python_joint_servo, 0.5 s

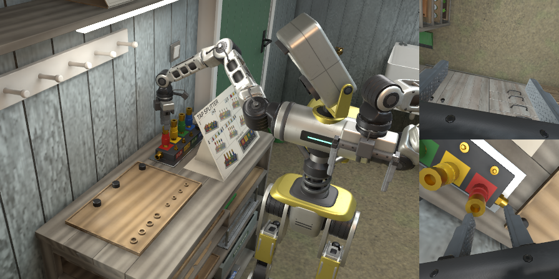R joints 57 141 -113 79 129 -57 -38, -107 -671 984, -1 0 -100, 66 75 0, 41. L joints 152 27 -121 88 -38 98 -131, 381 136 1311, 0 0 -100, 0 100 0, 110. Torso joints 477. Base. Camera 1250 156 1857, -78 -35 -51, -44 89 6
right.servo_j([1.002, 2.453, -1.967, 1.382, 2.252, -0.989, -0.656])
right.gripper.move(0.041)
left.servo_j([2.654, 0.474, -2.104, 1.542, -0.662, 1.702, -2.279])
left.gripper.move(0.110)
torso.move(0.477)
base.move(0.000, 0.000, 0.000)

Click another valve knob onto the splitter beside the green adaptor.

right.servo_j([1.116, 2.205, -1.983, 1.352, 2.102, -0.909, -0.975])
left.servo_j([2.653, 0.474, -2.104, 1.542, -0.662, 1.701, -2.278])
